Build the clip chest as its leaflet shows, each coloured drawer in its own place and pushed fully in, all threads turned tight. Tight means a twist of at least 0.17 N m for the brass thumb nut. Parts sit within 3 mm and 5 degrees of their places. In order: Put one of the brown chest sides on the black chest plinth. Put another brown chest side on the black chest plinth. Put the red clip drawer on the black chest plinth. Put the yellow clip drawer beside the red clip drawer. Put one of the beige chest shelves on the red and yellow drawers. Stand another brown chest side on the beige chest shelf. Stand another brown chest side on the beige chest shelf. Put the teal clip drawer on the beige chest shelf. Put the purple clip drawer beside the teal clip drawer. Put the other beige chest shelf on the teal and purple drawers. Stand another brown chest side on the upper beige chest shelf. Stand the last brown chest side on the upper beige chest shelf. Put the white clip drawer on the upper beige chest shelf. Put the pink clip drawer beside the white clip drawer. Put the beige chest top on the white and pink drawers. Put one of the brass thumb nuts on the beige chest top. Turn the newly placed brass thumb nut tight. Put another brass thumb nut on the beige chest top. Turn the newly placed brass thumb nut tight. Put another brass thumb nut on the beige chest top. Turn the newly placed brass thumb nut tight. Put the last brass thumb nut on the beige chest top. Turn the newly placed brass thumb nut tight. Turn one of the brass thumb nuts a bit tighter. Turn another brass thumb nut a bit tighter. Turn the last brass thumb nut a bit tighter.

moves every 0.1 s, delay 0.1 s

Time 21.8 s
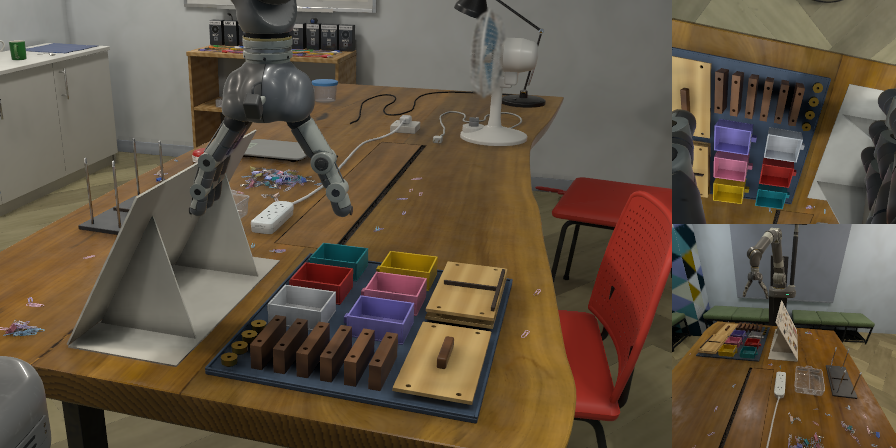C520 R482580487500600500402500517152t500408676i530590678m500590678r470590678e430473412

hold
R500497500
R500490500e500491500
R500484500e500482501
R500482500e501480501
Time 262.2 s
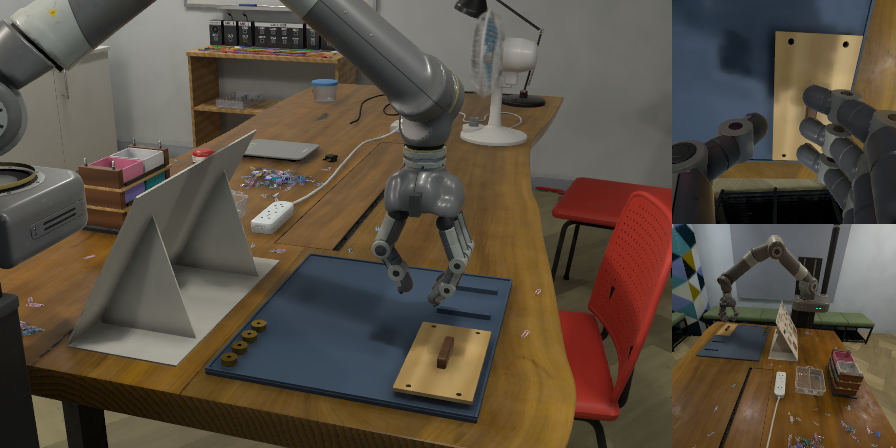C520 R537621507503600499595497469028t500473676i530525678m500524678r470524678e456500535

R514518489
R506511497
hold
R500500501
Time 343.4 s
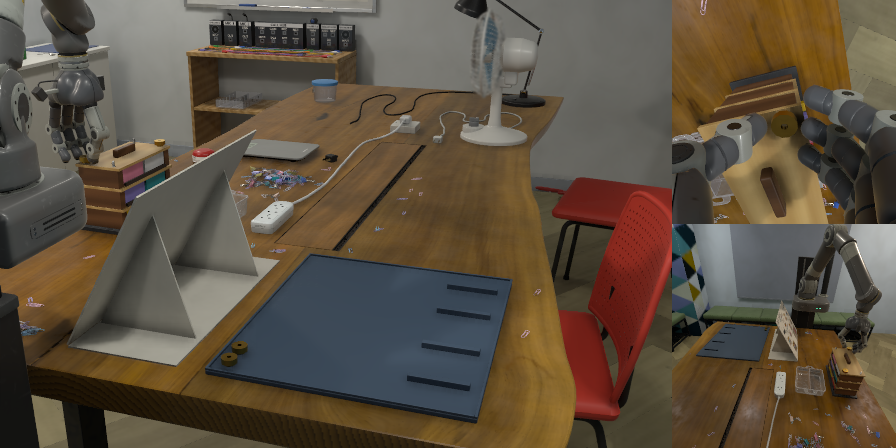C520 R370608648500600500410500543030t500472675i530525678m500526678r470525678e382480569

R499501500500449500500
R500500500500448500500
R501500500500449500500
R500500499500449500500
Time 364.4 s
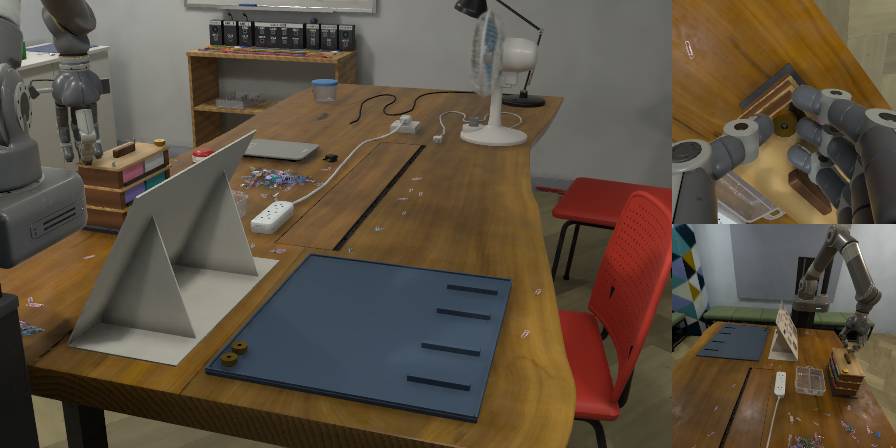C520 R370609648500600500472500596019t500479675i530515676m500521678r470515676e373480569

R500500500500551499500
R500500501500551499500t500508498
R500500501501551500500m500493498
R500500501501551500500e480502498
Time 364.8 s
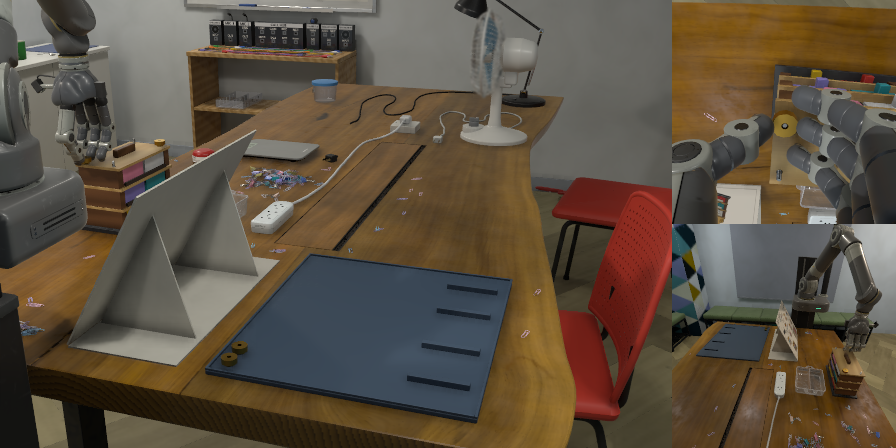C520 R370609647500600500548500588019t500479675i530515676m500522678r470514676e366481568

R500500501500551500500i500499500
R500500501500551500500m500492498
R501500500500551500500r500499500
R501500500500551499500i500499500
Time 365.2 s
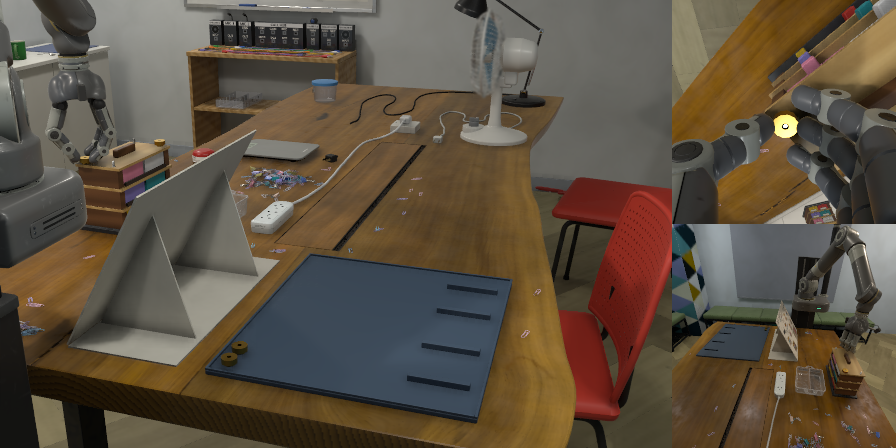C520 R369609648500600500593500537019t500479675i530515676m500522678r470514676e360482568

R501500501500551499500
R501500500500551500500t500508497
R501501500500552500500m500491497
R501501500500552499500
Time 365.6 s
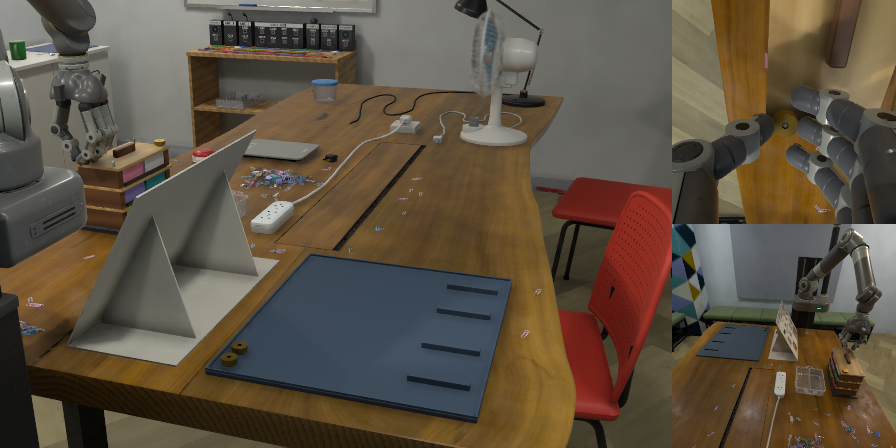C520 R369609648500600500591500460019t500479676i530514676m500522678r470513676e352485568

R501500499500551499500
R501500499500551500500
R501500499500551500500
R501501499500551500500
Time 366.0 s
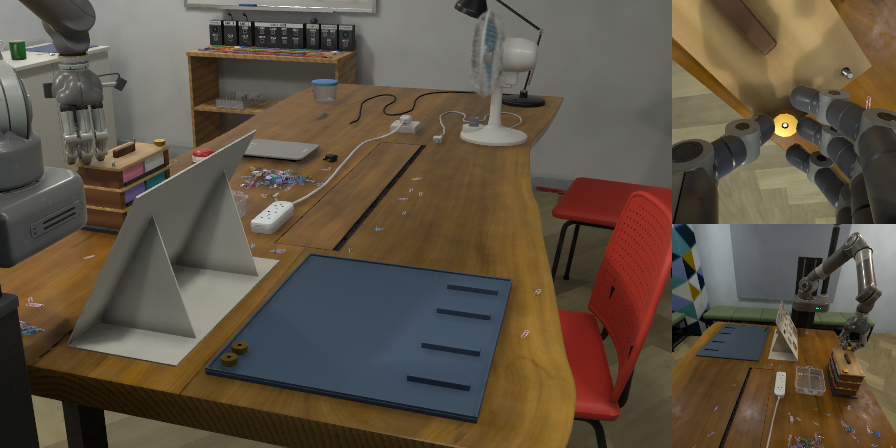C520 R370609648500600500535500406019t500479675i530514676m500522678r470513676e342489567

R500501499500550500500
R500500499500541500500
R500500499499529500500
R500501499499516500500t500507497
